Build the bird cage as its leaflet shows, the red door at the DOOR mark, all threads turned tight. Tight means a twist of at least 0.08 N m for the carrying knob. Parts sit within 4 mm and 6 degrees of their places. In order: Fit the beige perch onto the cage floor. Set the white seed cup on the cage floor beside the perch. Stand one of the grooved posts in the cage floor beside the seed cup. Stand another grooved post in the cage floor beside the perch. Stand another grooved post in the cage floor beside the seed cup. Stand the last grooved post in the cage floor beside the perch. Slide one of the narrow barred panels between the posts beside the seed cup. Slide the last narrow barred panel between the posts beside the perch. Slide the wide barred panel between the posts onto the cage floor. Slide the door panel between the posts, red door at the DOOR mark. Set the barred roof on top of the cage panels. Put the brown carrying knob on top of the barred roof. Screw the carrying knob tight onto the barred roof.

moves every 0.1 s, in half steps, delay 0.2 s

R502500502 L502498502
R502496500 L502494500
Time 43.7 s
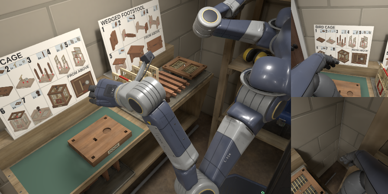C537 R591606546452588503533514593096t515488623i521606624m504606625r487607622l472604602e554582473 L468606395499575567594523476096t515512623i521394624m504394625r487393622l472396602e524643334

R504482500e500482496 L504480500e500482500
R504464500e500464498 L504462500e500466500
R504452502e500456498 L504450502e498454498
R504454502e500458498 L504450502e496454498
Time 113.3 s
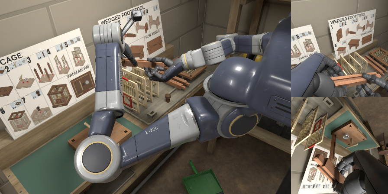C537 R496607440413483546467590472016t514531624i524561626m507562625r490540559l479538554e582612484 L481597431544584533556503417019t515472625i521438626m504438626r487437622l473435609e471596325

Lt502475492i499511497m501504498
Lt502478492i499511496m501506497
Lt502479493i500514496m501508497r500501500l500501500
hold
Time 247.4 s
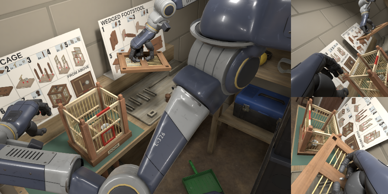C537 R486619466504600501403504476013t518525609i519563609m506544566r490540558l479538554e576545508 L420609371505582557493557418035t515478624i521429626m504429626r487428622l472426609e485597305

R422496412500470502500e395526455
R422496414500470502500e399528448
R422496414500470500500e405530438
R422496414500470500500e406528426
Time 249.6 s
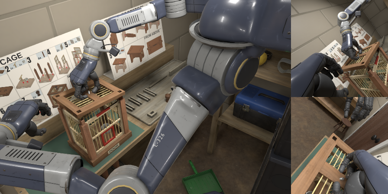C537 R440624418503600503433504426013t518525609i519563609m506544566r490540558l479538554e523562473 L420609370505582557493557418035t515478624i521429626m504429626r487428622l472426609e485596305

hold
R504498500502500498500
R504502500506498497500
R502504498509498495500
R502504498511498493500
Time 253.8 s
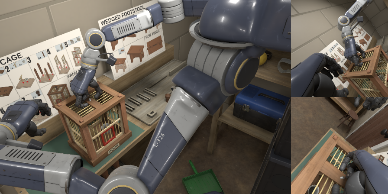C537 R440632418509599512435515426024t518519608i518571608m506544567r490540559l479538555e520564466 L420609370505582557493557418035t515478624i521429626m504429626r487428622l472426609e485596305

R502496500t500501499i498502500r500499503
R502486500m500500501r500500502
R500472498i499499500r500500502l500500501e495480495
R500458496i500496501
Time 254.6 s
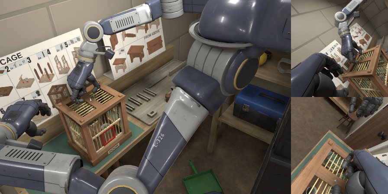C537 R439625418509599512435515426026t517519606i516576608m506544574r490540566l478539560e519559466 L420609370505582557493557418035t515478624i521429626m504429626r487428622l472426609e485596305

hold
hold
hold
Rt500499503i499502504
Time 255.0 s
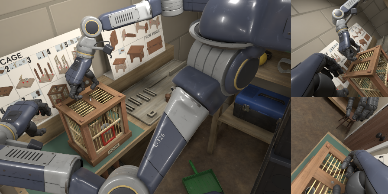C537 R439621417509599512435515426025t517519606i516574608m506544574r490540566l478539560e519558466 L420609370505582557493557418035t515478624i521429626m504429626r487428622l472426609e485596305

Rt501493511i498510513
Rt501483516i498522516
Rt499474513i500523511
Rt498476506i501518503
Rt499485501i501509500
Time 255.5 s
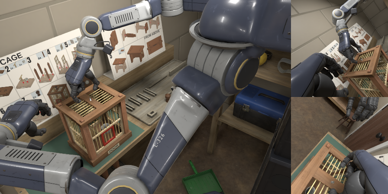C537 R439621417509599512435515426045t518508620i514592623m506544574r490540566l478539560e519558466 L420609370505582557493557418035t515478624i521429626m504429626r487428622l472426609e485596305

Rt499494499i501504499
hold
R504498502t499503501i500498501
R515498510500506502500t500512502i500492501
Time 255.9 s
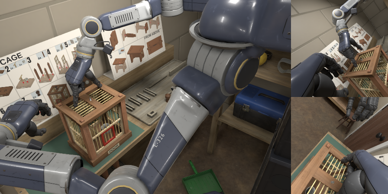C537 R439621417509599512435515426071t516488623i515603625m506544574r490540566l478539560e519558466 L420609370505582557493557418035t515478624i521429626m504429626r487428622l472426609e485596305

R532496520500514502500t500515501i500489500
R554490535500524504500i500489500e536476567
R575488547497534506500t500509499i500490499e552462585
R592488557497542506500t500512500i500489500e568452587
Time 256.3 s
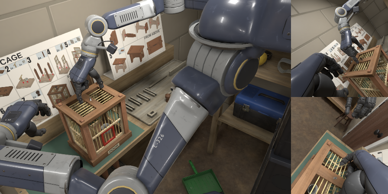C537 R443621420509599512429515431052t515501625i515592626m506544574r490540566l478539560e522557470 L419609370505582557493557418035t515478624i521429626m504429626r487428622l472426609e485596305

R604488561495548505500t500514500i500488500e579444580
R608486561495550505500t500502500i500499500e585440568
R610488561496550504500t500506500i500494500m500500499r500500499l501500499e586446557
R609488563498550504500t500502500m500500501r499500500l501500500
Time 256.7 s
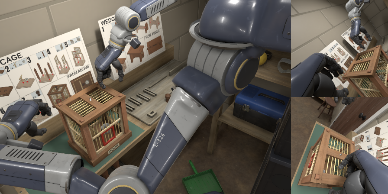C537 R463618433506600507410509457032t515514624i515579625m506544574r490540566l478539560e537546490 L420609371505582557493557418035t515478624i521429626m504429626r487428622l472426609e485597305

R607488565497550506500i500495500
R605498567497550506500t500504500i500498500m500500501e596490540
R603508569498548504500t500506499i500493499m500500499r500500499e597504534
R596528570498542504500t500501500i500499500m500500499r501500500e599524530
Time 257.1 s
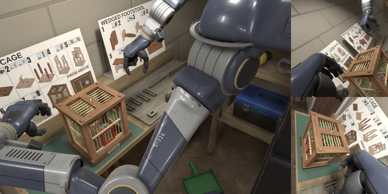C537 R486616447503600503400503493028t515516624i515575625m506544574r490540566l479539560e558537501 L420609370505582557493557418035t515478624i521429626m504429626r487428622l472426609e485596305

R586548571498536504500t500503500i500496500e598544524
R570568569498526502500t500499500i500503500m500500501e591558517
R555586565500518500500e575568509
R541598559500510500500t500499500e562572501 Le498498502
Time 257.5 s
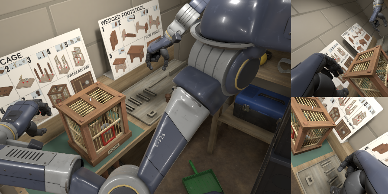C537 R506624462500600500403500523023t515520624i516572625m506544574r491540566l479539560e581541508 L420609370505582557493557418035t515478624i521429626m504429626r487428622l472426609e485597305

R530604554r499500500e551570496
R525600547e537562492
R521588541e525552491
R516568532
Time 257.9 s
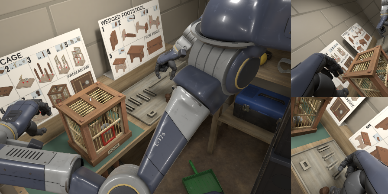C537 R514646474500600500404500529025t515519624i516574625m506544575r490540566l479539560e596557508 L420609371505582557493557418035t515478624i521429626m504429626r487428622l472426609e485596305

R511546523
R507524513
hold
hold
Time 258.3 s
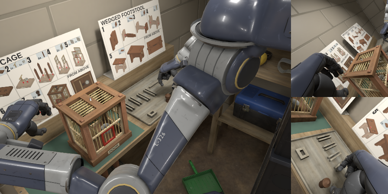C537 R517659481500600500404500529025t515519624i516574625m506544575r490540566l479539560e601566506 L420609371505582557493557418035t515478624i521429626m504429626r487428622l472426609e485596305

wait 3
R500500498
hold
hold
R502518500
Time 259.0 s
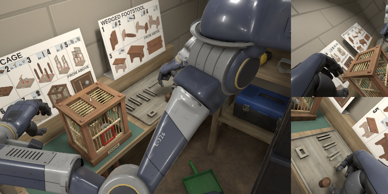C537 R517660481500600500404500529025t515519624i516574625m506544575r490540566l479539560e601567506 L420609371505582557493557418035t515478624i521429626m504429626r487428622l472426609e485596305

R502538498
R502550498
R502554500
R502548500e497540488
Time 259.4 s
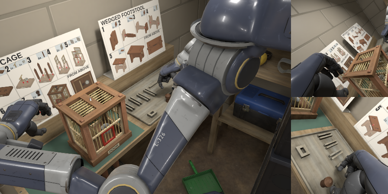C537 R517664481500600500404500529025t515519624i516574625m506544575r490540566l479539560e601571505 L420609370505582557493557418035t515478624i521429626m504429626r487428622l472426609e485596305

R502534498e495526491
R502516498e496514496
Re498506498
hold
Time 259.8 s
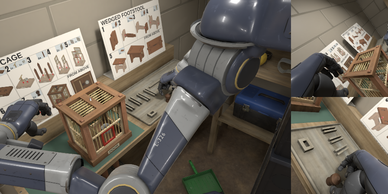C537 R517674481500600500404500529025t515519624i516574625m506544575r490540566l479539560e601579502 L420609371505582557493557418035t515478624i521429626m504429626r487428622l472426609e485596305

hold
Rt500504500i500497500
Rt500505500
Ri500496500
Rt500504500i500497500
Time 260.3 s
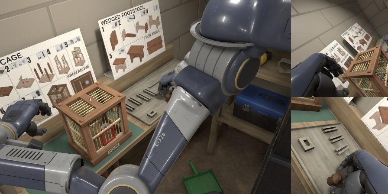C537 R517675481500600500404500529024t515520624i516574625m506544575r490540566l479539560e601580502 L420609370505582557493557418035t515478624i521429626m504429626r487428622l472426609e485596305

Rt500503500i500497500
Rt500503500i500497500
Rt499503500i499497500
Rt499503500i499496500
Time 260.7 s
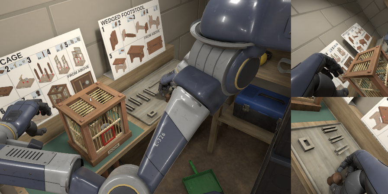C537 R517675481500600500404500529017t515525624i516570625m506544575r490540566l479539560e601580502 L420609370505582557493557418035t515478624i521429626m504429626r487428622l472426609e485596305

Rt500504500
Rt500501500i500498500
Rt501506499i501495499m500500498r500500498l500500499
Rt501510497i502490497m500500497r500500497l500500497
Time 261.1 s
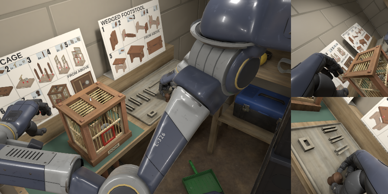C537 R517675481500600500404500529013t515527624i515568625m506543574r490540566l479539560e601580502 L420609370505582557493557418035t515478624i521429626m504429626r487428622l472426609e485596305

Rt501511497m500500497l501500497
Rt501512497i501488497m500500497r500500497
Rt501511497m500500497r500500497l501501497
Rm500500497
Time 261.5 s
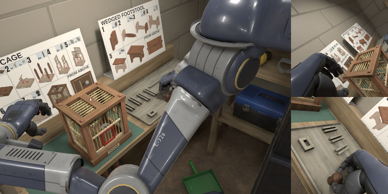C537 R517675481500600500404500529012t515529624i516567625m506544572r490540563l479539557e601580502 L420609371505582557493557418035t515478624i521429626m504429626r487428622l472426609e485596305

Ri502489497m500500497r500500497l500500498
R502496500m500500497r500501497l500500498
R504482498
R505464495m500500497r500501498l500501498
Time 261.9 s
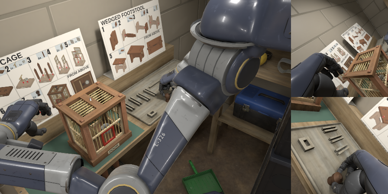C537 R517675481500600500404500529011t515529624i515566625m507544568r490540560l479540554e601580502 L420609370505582557493557418035t515478624i521429626m504429626r487428622l472426609e485596305

R507440491e500456514
R508420485e498440518
R503406474m500501498r500501499l500501499e490430519
R494398463e478430518
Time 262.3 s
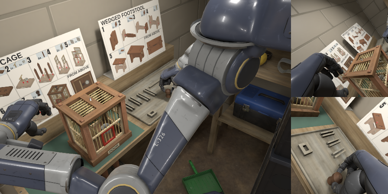C537 R518664479500600500404500529012t515529624i516566625m507544565r490541558l478540552e602574504 L420609371505582557493557418035t515478624i521429626m504429626r487428622l472426609e485596305

R489396454e468434514
R486394450r500501499l500501499e462436512
R480394447e450438510
R474398445e437440505 Le500496502
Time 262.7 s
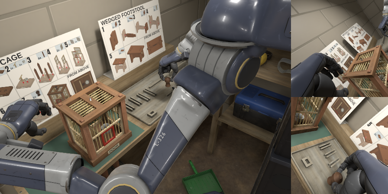C537 R516642471500600500404500529012t515529624i516566625m507545563r490542557l478541551e599560508 L420609371505582557493557418035t515478624i521429626m504429626r487428622l472426609e485596305

R463406441e420446499
R449416438e402458490
R433430436e388468481
R419446436e380478472
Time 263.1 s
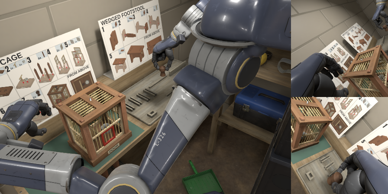C537 R508620459500600500404500529012t515529624i516566625m507545563r490542556l478542551e586547509 L420609371505582557493557418035t515478624i521429626m504429626r487428622l472426609e485596306

R409464439e382490462
R402478440e387504454
R400488442e395508447
R398494444e404512442
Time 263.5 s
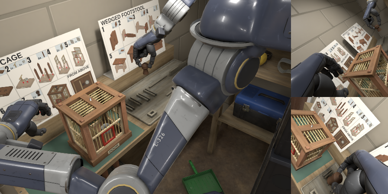C537 R489610445501600500404501529012t515529624i516566625m507545563r490542556l478542551e560541503 L420609370505582557493557418035t515478624i521429626m504429626r487428622l472426609e485596306

R398498446e413514437
R397498448e419516432
R397498448e426518427
R399498448e433516422
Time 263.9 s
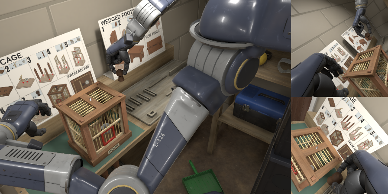C537 R466609433501600500404501529012t515529624i516566625m507545563r490542556l478542551e539543490 L420609370505582557493557418035t515478624i521429626m504429626r487428622l472426609e485596305

R409504453e444518425
R424510463e456520432
R454522480
R483530494
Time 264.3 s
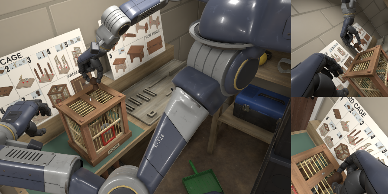C537 R444609421501600500404501529012t515529624i516566625m507545563r490542556l478542551e524547474 L419609370505582557493557418035t515478624i521429626m504429626r487428622l472426609e485597305

R498520502
R504508504
R504500504502500502500
hold
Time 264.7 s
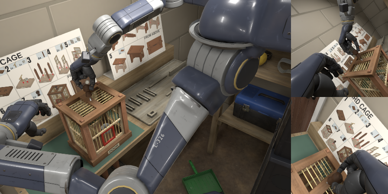C537 R439614419501600500404501529012t515529624i516566625m507545563r490542556l478542551e520550468 L420609370505582557493557418035t515478624i521429626m504429626r487428622l472426609e485596305

hold
hold
hold
hold
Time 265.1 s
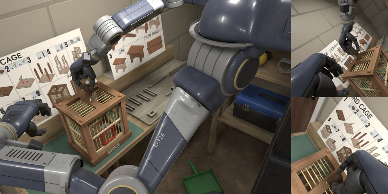C537 R439614419500600501404500529012t515529624i516566625m507545563r490542556l478542551e520550468 L420609370505582557493557418035t515478624i521429626m504429626r487428622l472426609e485596305

R504498500
hold
R504498500
R506498501
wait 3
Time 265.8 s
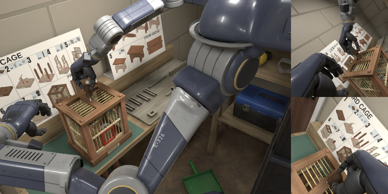C537 R440614419500600501404500529012t515529624i516566625m507545563r490542556l478542551e520550468 L420609370505582557493557418035t515478624i521429626m504429626r487428622l472426609e485596305

R504502500500500502500
R504504498502498504500
R506506497503496506500
R506506497
hold
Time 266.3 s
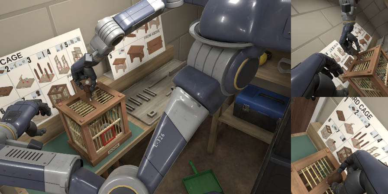C537 R440615419498600502404498528012t515529624i516566625m507545563r490542556l478542551e520551468 L420609370505582557493557418035t515478624i521429626m504429626r487428622l472426609e485596305

R504500500500500502500
hold
hold
hold
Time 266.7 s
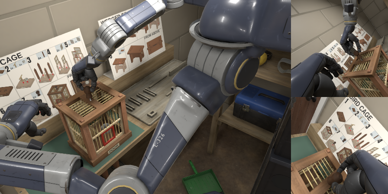C537 R440616419496600502404496528012t515529624i516566625m507545563r490542556l478542551e520551468 L420609370505582557493557418035t515478624i521429626m504429626r487428622l472426609e485596305

hold
hold
R504498500
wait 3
R506502503
R506504503
R504508502t502511497r499501500
R504510502
R504510500
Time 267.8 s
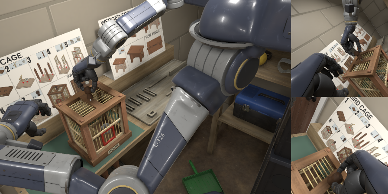C537 R440616419496600502404496528012t515529624i516566625m507545563r490542556l478542551e521552469 L420609370505582557493557418035t515478624i521429626m504429626r487428622l472426609e485596305

R504508500
R504506500
hold
hold
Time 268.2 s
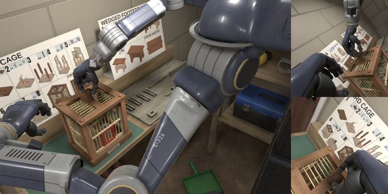C537 R440619419496600502404496528012t516529624i516566625m507545563r490543556l478542551e521553469 L420609370505582557493557418035t515478624i521429626m504429626r487428622l472426609e485596305

hold
Rt500504499i500496499m500500501r500500501l500500501
Rt500496500i500504500m500500502r500499502
Rt499495500i502504500m500500503l500499502
Rt493497500i507502500m500500503r500499502l501499502
Rt487502500i513498500r500500502
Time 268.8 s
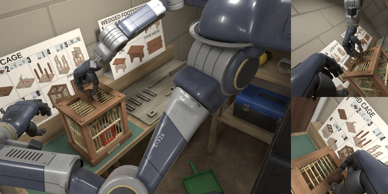C537 R440619419496600502404496528015t516527624i515569625m507545564r490542557l478542551e521553469 L420609370505582557493557418035t515478624i521429626m504429626r487428622l472426609e485596305

Rt484507500i514494500m500500502r500500502l501500502
Rt489508500i510493500r500500502
Rt498509500i503492499m500500502
Rt505510499i496490498
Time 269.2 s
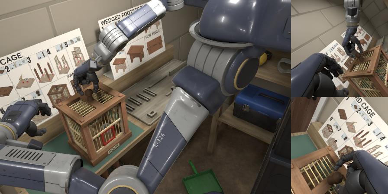C537 R440619419496600502404496528012t501528624i530566625m507545567r490542560l478541554e521553469 L420609370505582557493557418035t515478624i521429626m504429626r487428622l472426609e485596305

Rt508511499i494489498r500500501
Rt508506500i495493499l500500501
Rt508505499i495494498
Rt510505499i495495498
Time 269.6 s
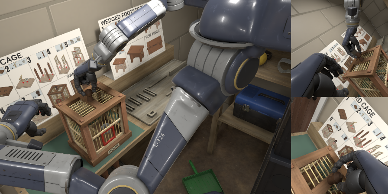C537 R440619419496600502404496528002t501535624i530560625m507545569r490542561l478541555e521553469 L420609370505582557493557418035t515478624i521429626m504429626r487428622l472426609e485596305

R502500500t511506498i494495497m500500501
Rt511506498i493494497
Rt512507497i493494497
Rt511509497i493493497
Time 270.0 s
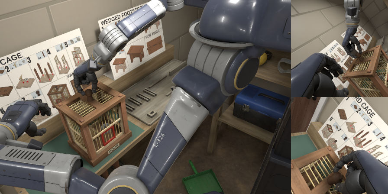C537 R440619419496600502404495528008t505531624i526563625m507545569r490542562l478541555e521553469 L420609370505582557493557418035t515478624i521429626m504429626r487428622l472426609e485596305

Rt510510497i494492497
Rt508511498r500500501
Rt504499500i498501500
Rt502496499i499504500
